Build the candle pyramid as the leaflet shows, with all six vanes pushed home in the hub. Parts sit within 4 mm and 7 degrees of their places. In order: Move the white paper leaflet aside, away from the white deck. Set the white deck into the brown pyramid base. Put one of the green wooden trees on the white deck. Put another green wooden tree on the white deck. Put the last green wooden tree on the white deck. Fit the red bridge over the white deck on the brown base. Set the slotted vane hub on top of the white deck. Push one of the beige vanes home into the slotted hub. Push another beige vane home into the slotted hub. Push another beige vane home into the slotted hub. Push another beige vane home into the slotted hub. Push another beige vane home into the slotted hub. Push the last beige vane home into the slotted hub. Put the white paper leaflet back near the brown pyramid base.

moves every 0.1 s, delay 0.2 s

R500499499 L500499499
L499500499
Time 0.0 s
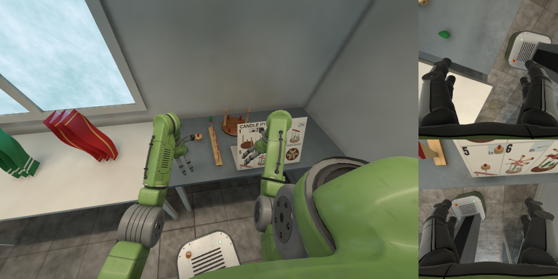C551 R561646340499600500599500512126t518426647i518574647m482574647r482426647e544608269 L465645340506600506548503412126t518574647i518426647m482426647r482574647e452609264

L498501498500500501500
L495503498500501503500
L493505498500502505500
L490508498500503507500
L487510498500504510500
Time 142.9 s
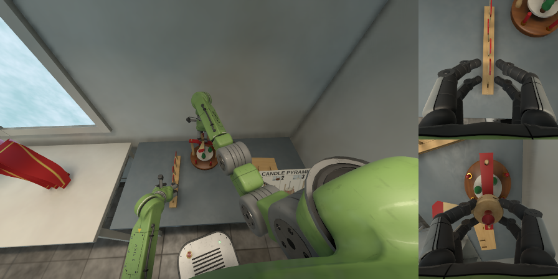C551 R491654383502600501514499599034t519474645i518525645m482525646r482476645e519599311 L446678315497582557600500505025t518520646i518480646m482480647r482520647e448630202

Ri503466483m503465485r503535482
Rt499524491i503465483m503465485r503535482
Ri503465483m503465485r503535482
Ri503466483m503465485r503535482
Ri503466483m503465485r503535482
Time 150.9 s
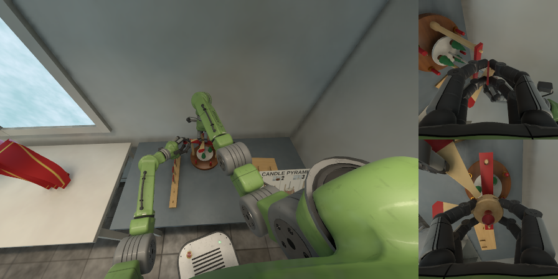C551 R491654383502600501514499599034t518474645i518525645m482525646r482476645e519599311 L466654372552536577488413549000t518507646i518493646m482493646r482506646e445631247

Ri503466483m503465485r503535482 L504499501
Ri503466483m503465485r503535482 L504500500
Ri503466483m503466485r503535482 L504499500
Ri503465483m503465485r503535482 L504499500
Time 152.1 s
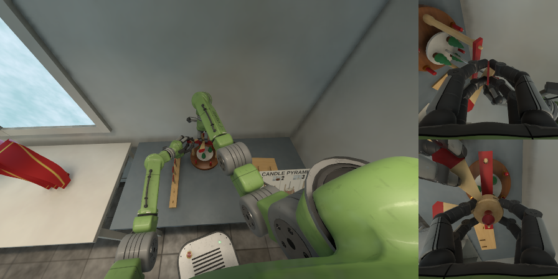C551 R491654383502600501514499599034t518474645i518525645m482525646r482476645e519599311 L471654374552536577488413549000t518507646i518493646m482493646r482506646e446630249

Ri503465483m503465485r503535483
Ri503466483m503465485r503534483 Lt500493497i500511495m500511495r500489495
Rt499523491i503466483m503466485r503534483 Lt500499500i500501500m500501500r500499500
Ri503466483m503466485r503534483 Lt500501500i500499500m500499500r500501500
Ri503465483m503465485r503534483 Lt500502500i500499500m500499500r500501500
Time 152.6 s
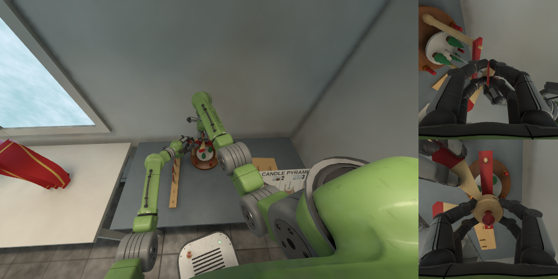C551 R492654383502600501514499599034t518475645i518525645m482525646r482476645e519599311 L471654374552536577488413549000t518507646i518493646m482493646r482507646e446630249

Rt499524491i503465483m503465485r503535483 Lt500502499i500499499m500498499r500502499
Ri503465483m503464485r503535482 Lt500502500i500498500m500498500r500502500
Ri503465483m503465485r503535482 Lt500506500i500494500m500494500r500507500
Rt500524491i503465483m503465485r503535482
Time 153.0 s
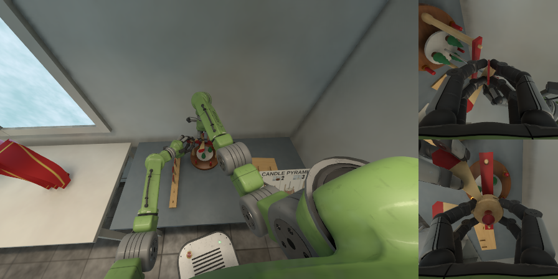C551 R491654383502600501514499599034t518474645i518525645m482525646r482476645e519599311 L472654374552536577488413549002t518509646i518491646m482491646r482509646e446630249

Ri503465483m503465485r503535483 Li500495500
Ri503465483m503465485r503535483
Ri503465483m503465485r503535483
Ri503465483m503465485r503535483
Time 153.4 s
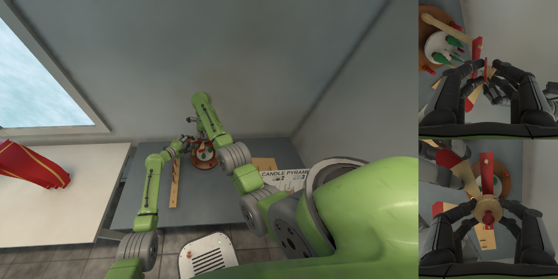C551 R491654383502600501514499599034t518474645i518525645m482525646r482476645e519599311 L472654374552536577488413549013t518515646i518486646m482485646r482515646e446630249

Ri503465483m503465485r503535483
Ri503465483m503465485r503535483
Ri503465483m503465485r503535483
Ri503466483m503466485r503535483 L496499497
Ri503466483m503466485r503535483 L487498493
Ri503466483m503466485r503535483 L479497489500501501500t500505500i500495500m500495500r500505500
Ri503465483m503465485r503535483 L476498485501501505500
Ri503465483m503465485r503535483 L476501479502503512500r500504500
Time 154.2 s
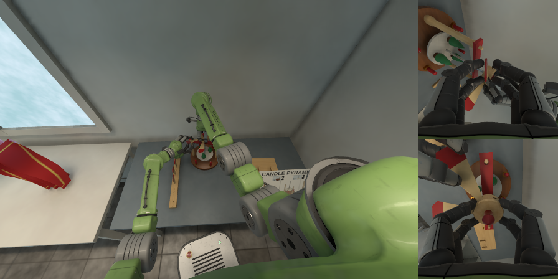C551 R491654383502600501514499599034t518474645i518525645m482525646r482476645e519599311 L469654373552536577488414549015t518515646i518485646m482485646r482515646e445631248

Ri503465483m503465485r503535483 L478504471503505523500
R501499498500495500500i503465483m503465485r503535483 L481506466503507531500
R501499498500484500500i503465483m503465485r503535483 L485509464503509534500
R500499499500475500500i503466483m503466485r503535483 L488510464502511535500
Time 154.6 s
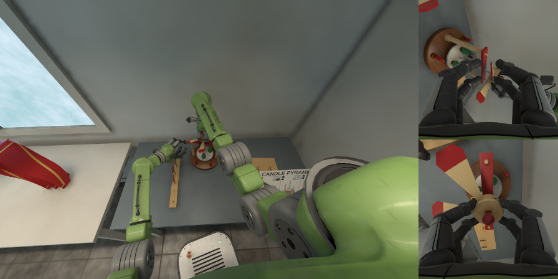C551 R491654383502600501514499599034t518474645i518525645m482525646r482476645e519599311 L459655365549543576506412547024t518520646i518480646m482480646r482520646e445631241

R500499499500470500500i503466483m503466485r503535483 L490510466501512535500
R500499499500469500500i503466483m503466485r503535483 L491510467500513534500
R500500499500469500500i503465483m503465485r503535483 L492512467499514534500
R500499499500469500500i503465483m503465485r503535483 L492513468498515534500
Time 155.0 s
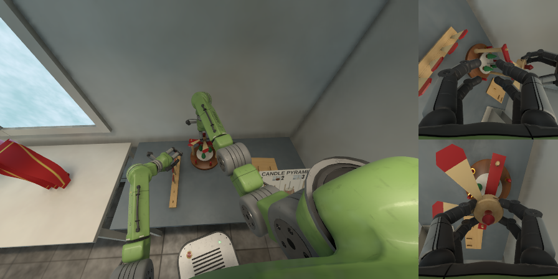C551 R491654383501600501483499598034t518474645i518525645m482525646r482476645e519600311 L453659351533561572554425539025t518520646i518480646m482480646r482520646e447631230

R500499499500468500500i503465483m503465485r503535483 L492514469497516533500
R500499499500470499500i503465483m503465485r503535483 L492518471495517532500
R500499499501474500500i503465483m503465485r503535483 L492523473494517531500
R500500499500481500500i503466483m503466485r503535483 L494525479495514525500
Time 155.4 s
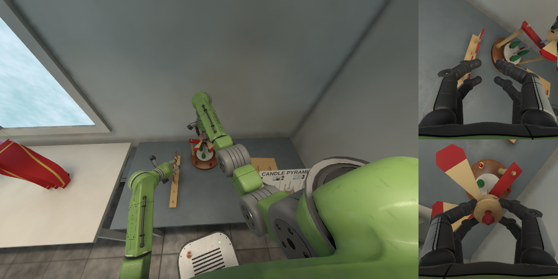C551 R491654383501600501441499581034t518474645i518525645m482525646r482476645e519602311 L449665337514575565589461525025t518520646i518480646m482480646r482520646e448631221

R501500499500491500500i503466483m503466485r503535483 L496524488496509516500
Ri503466483m503466485r503535483 L498518496498505508500
Ri503465483m503465485r503535483 L499511500499502504500
Ri503465483m503465485r503535483 L500505500
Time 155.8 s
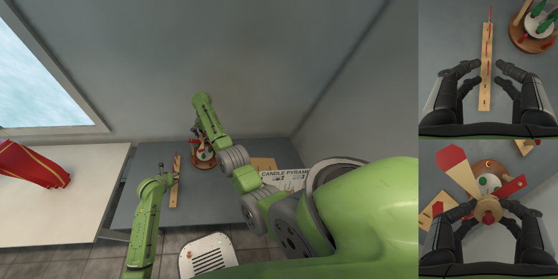C551 R491654383501600502421499561034t518474645i518525645m482525646r482476645e519603311 L445676329498582558600498506025t518520646i518480646m482480646r482520646e448632216

R500499498i503465483m503465485r503535483 L501502500
Ri503465483m503465485r503535483
Ri503465483m503465485r503535483
Ri503465483m503465485r503535483
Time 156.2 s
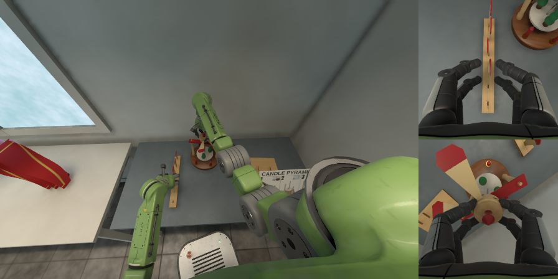C551 R491654383501600502421499562034t518474645i518525645m482525646r482476645e519603311 L445679329497582557600500505025t518520646i518480646m482480646r482520646e448632216

Ri503466483m503466485r503535483
Ri503466483m503466485r503535483
Ri503466483m503466485r503535483
Ri503465483m503465485r503535483
Ri503465483m503465485r503535483 L500503500t500496500i500504500m500504500r500496500
Ri503465483m503465485r503535483 L500512503
Ri503465483m503465485r503535483 L500519505
Ri503465483m503465485r503535483 L500520507500499500500t500498499i500505498m500505498r500495498
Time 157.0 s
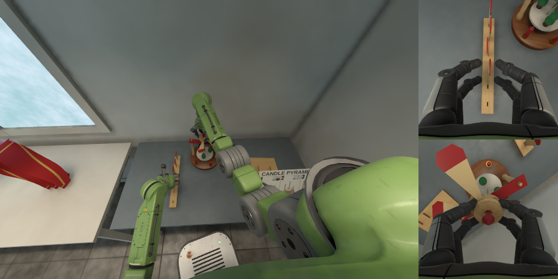C551 R491654383501600502421499562034t518474645i518525645m482525646r482476645e519603311 L445680329497582557600500506022t518518646i518481646m482481646r482519646e448632216

Ri503465483m503465485r503535483 L500519506t500500501i500501500m500501500r500499500
Ri503466483m503466485r503535483 L500515504t500497499i500505498m500505498r500494498
Ri503466483m503466485r503535483 L500510502t500492497i500512496m500512496r500488496
Ri503466483m503466485r503535483 L500505501t500500501i500499501m500499501r500502501
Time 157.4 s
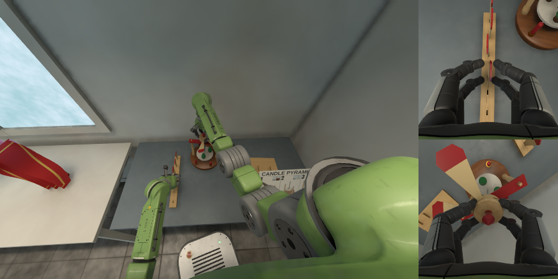C551 R491654383501600502421499562034t518474645i518525645m482525646r482476645e519603311 L445688332496582557600500506015t518516646i518485646m482485646r482515646e448634219

Ri503465483m503465485r503535483 L500503500r500505502
Ri503465483m503465485r503535483 Lt500505502m500492503r500509503
Ri503465483m503465485r503535483 Lm500496501r500504501
Ri503465483m503465485r503535483 L501499499
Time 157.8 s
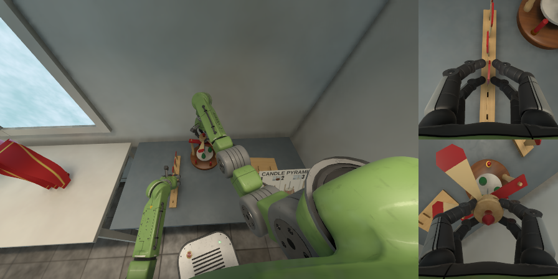C551 R491654383501600502421499562034t518474645i518525645m482525646r482476645e519603311 L445691333496582557600500506013t518515647i518486646m482486646r482514646e448634220

Ri503465483m503465485r503535483
Ri503465483m503466485r503535483
Ri503466483m503466485r503535483
Ri503466483m503466485r503535483
Ri503465483m503465485r503535483
Ri503465483m503465485r503535483 Li500501500m500501500r500499500
Ri503465483m503465485r503535483 Lt500495498i500508497m500508497r500492497
Ri503465483m503465485r503535483 L500500500501501500500t500496500i500504500m500504500r500496500
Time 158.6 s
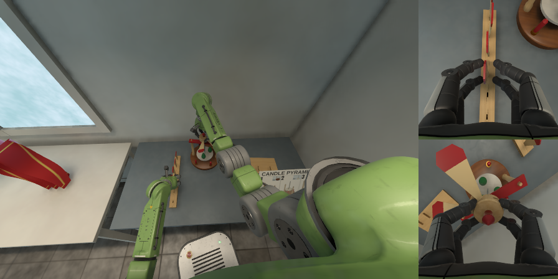C551 R491654383501600502421499562034t518474645i518525645m482525646r482476645e519603311 L445691333496582557600500506016t518516646i518485646m482484646r482516647e448634220

Ri503465483m503465485r503535483 Li500504501m500504501r500496501
Ri503465483m503466485r503535483 L500499499500500500500t500498501i500502501r500498501
Ri503466483m503466485r503535483 Lt500497501i500504501m500504501r500496501
Ri503466483m503466485r503535483 Lt500496500i500505500m500505500r500495500
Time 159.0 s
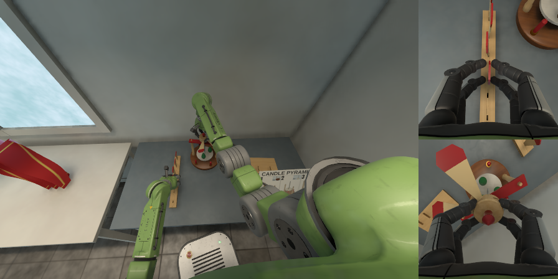C551 R491654383501600502421499562034t518474645i518525645m482525646r482476645e519603311 L445691333497582557600500506007t518512646i518489647m482488647r482511647e448635220

Ri503465483m503465485r503535483 Lt500495500i500505500m500506499r500495500
Ri503465483m503465485r503535483 Lt500495500m500505500r500495500
Ri503465483m503465485r503535483 Lt500495498i500508496m500508496r500492496
Ri503465483m503465485r503535483 Lt500491495i500516492m500516492r500484492
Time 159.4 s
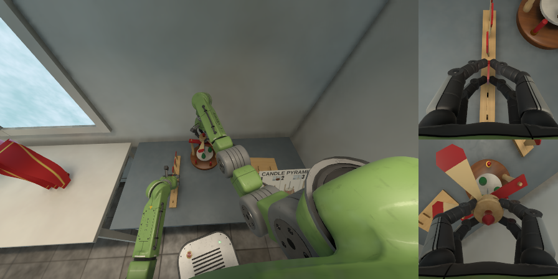C551 R491654383501600502421499562034t518474645i518525645m482525646r482476645e519603311 L445691333497582557600500506000t518509647i518492647m482492647r482508647e448634220

Ri503465483m503465485r503535483 Lt500486492i500523487m500522487r500478487
Ri503465483m503466485r503535483 Li500521488
Ri503466483m503466485r503535483
Ri503466483m503466485r503535483 Lt500487493m500520489
Ri503465483m503465485r503535483
Ri503465483m503465485r503535483
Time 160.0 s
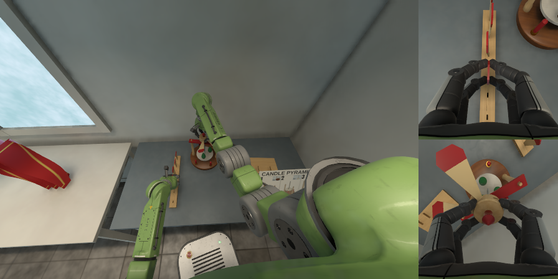C551 R491654383501600502421499562034t518474645i518525645m482525646r482476645e519603311 L445691333497582557600500506000t518507646i518494646m482493646r482507646e448634220

Ri503465483m503465485r503535483 L500495499
Ri503465483m503465485r503535483 L500485499
Ri503465483m503465485r503535483 L503475501501498497500
Ri503465483m503466485r503535483 L509469505502495491500
Ri503466483m503466485r503535483 L517468509504491483500
Ri503466483m503466485r503535483 L524469514505487476500
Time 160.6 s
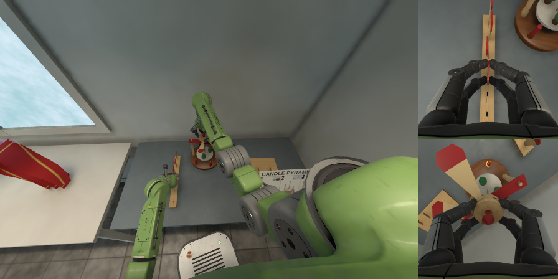C551 R491654383501600502421499562034t518474645i518525645m482525646r482476645e519603311 L445685333497582558600498507000t518507646i518494646m482493646r482507646e448634220

Ri503465483m503465485r503535483 L528473517505484471500
Ri503465483m503465485r503535483 L527478518505484468500
Ri503465483m503465485r503535483 L522480519504485467500
Ri503465483m503465485r503535483 L515481521502486467500
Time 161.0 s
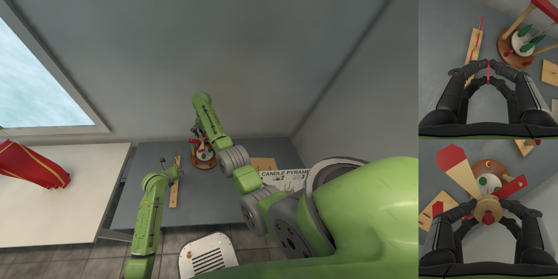C551 R491654383501600502421499562034t518474645i518525645m482525646r482476645e519603311 L455673339512576564591467523000t518507646i518494646m482493646r482507646e448632222

Ri503465483m503466485r503535483 L507480524501486467500
Ri503465483m503466485r503535483 L499480526500487466500
Ri503466483m503466485r503535483 L492481528499488466500
Ri503465483m503466485r503535483 L487481530498490466500
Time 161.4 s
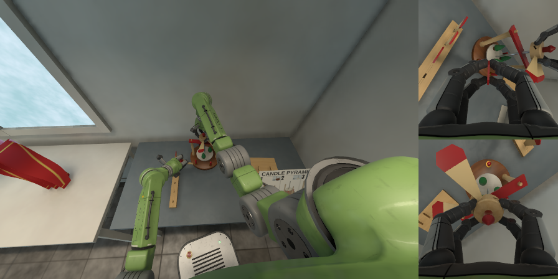C551 R491654383501600502421499562034t518474645i518525645m482525646r482476645e519603311 L462664349531564571559429538000t518507646i518494646m482493646r482507646e448631227

Ri503465483m503465485r503535483 L489482531497491467500
Ri503465483m503465485r503535483 L497485532497492469500
Ri503465483m503465485r503535483 L506489529497494476500
Ri503465483m503466485r503535483 L513494520498497486500
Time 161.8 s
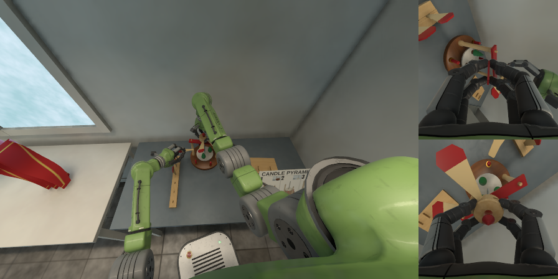C551 R491654383501600502421499562034t518474645i518525645m482525646r482476645e519603311 L458656361547547575513412547000t518507646i518494646m482493646r482507646e445631239

Ri503465483m503466485r503535483 L516498510
Ri503465483m503466485r503535483 L512500504500500499500
Ri503465483m503465485r503535483 L506500501
Ri503465483m503465485r503535483
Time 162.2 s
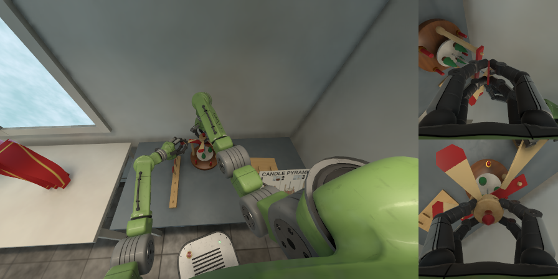C551 R491654382501600502421499562034t518474645i518525645m482525646r482476645e520603310 L463653371553537576489414550000t518507646i518494646m482493646r482507646e444630246

Ri503465483m503466485r503535483
Ri503465483m503466485r503535483
Ri503465483m503466485r503535483
Ri503465483m503466485r503535483
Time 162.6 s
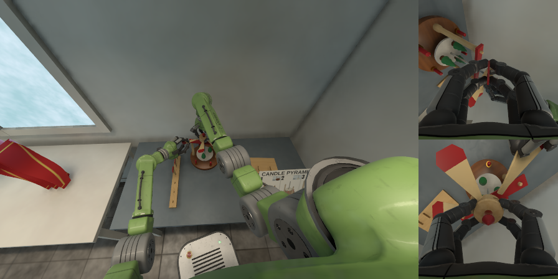C551 R491654382501600502421499562034t518474645i518525645m482525646r482476645e519603310 L464654372553537576489414550000t518507646i518494646m482493646r482507646e444630247

Ri503465483m503465485r503535483
Ri503465483m503465485r503535483
Ri503465483m503466485r503535483
Ri503465483m503466485r503535483 L501499499
Ri503465483m503466485r503535483 L503499499
Ri503465483m503466485r503535483 L505499500
Ri503465483m503466485r503535483 L506500500
Ri503465483m503466485r503535483 L506500500
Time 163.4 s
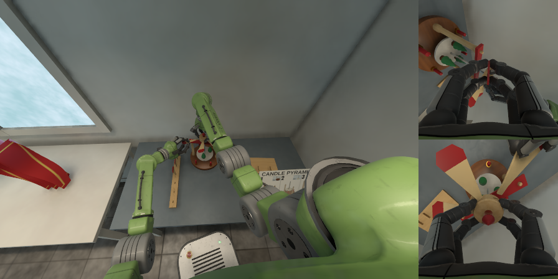C551 R491654382501600502421499562034t518474645i518525645m482525646r482476645e519603310 L465654372553537576489414550000t518507646i518494646m482493646r482507646e444630247

Ri503465483m503466485r503535483 L505500500
Ri503465483m503465485r503535483 L504499501
Ri503465483m503465485r503535483 L504499501
Ri503465483m503466485r503535483 L504500500
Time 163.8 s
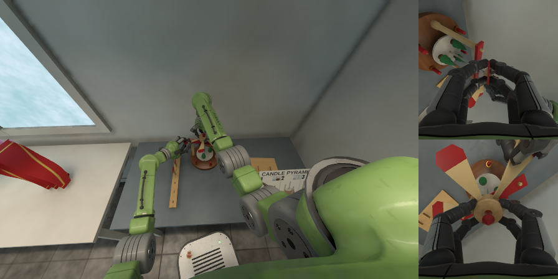C551 R491654382501600502421499562034t518474645i518525645m482525646r482476645e519603310 L467654372553537576490414550000t518507646i518494646m482493646r482507646e445629248

Ri503465483m503466485r503535483 L504500500
Ri503465483m503466485r503535483 L503500500
Ri503465483m503466485r503535483 L504499500
Ri503465483m503465485r503535483 L504500500
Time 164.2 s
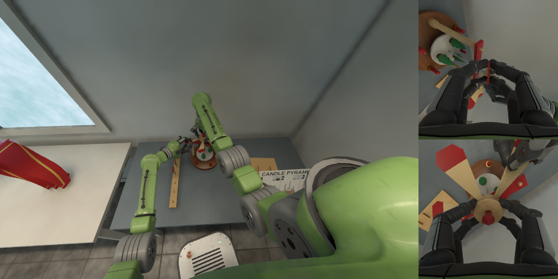C551 R491654382501600502421499562034t518474645i518525645m482525646r482476645e519603310 L469654373553537576489414550000t518507646i518494646m482493646r482507646e445629248

Ri503465483m503466485r503535483 L505500501
Ri503465483m503465485r503535483 L505500501
Ri503465483m503466485r503535483 L505500501
Ri503465483m503466485r503535483 L505500500
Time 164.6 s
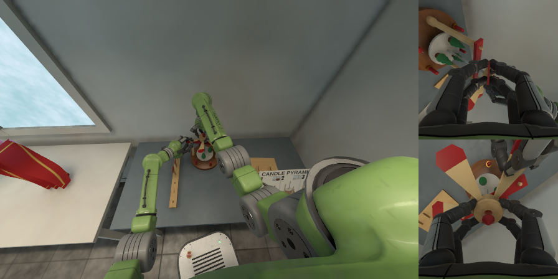C551 R491654382501600502421499562034t518474645i518525645m482525646r482476645e519603310 L470654374553537576489414550000t518507646i518494646m482493646r482507646e445629249

Ri503466483m503466485r503535483 L504499500
R500499499500500500500i503466483m503465485r503535483 L500499499
Ri503465483m503465485r503535483
Ri503465483m503465485r503535483
